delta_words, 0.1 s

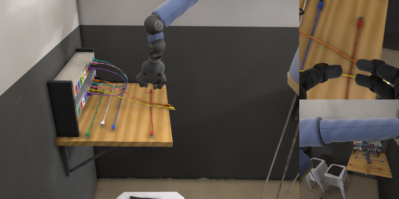R 9 591 1262, -10 94 33, 99 6 13, 23, tips 0 -24 159, 15 22 160, -15 22 160. Base. Camera 1557, 0 47 88, 100 -1 0

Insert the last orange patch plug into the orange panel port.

R right 19 down 43 tipaway 5 cw 3 tipleft 1 close 1t500500500i500501500m500500500 B500500500
